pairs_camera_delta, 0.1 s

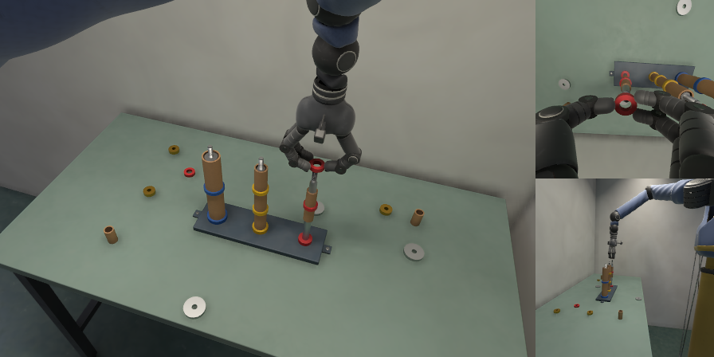R 105 -25 842, -3 70 71, -95 -23 20, 26, tips 0 -25 158, 15 22 160, -15 23 160. Base. Camera 859, 2 -71 -71

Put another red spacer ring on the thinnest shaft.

position x=-1 y=+2 z=+2 grip=-15 thumb thumb_x=+0 thumb_y=+2 thumb_z=-1 index index_x=+0 index_y=-3 index_z=-1 middle middle_x=+0 middle_y=-3 middle_z=-1 | base forward=+0 left=+0 turn_left=+0.0
